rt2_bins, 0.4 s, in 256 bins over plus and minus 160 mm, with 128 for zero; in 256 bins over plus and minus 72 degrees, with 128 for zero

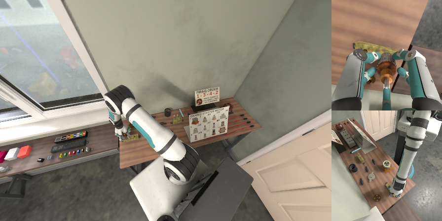R 604 110 96, 0 0 -100, 91 41 0, 57, tips 0 -37 147, 35 -11 147, 21 30 147, -22 29 147, -34 -11 147. Base. Camera 2 138 1008, 49 -42 -76, -65 -76 0

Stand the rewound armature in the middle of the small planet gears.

0 128 128 128 128 128 128 206 128 133 128 123 130 128 124 123 128 132 123 128 135 131 128 128 128 128
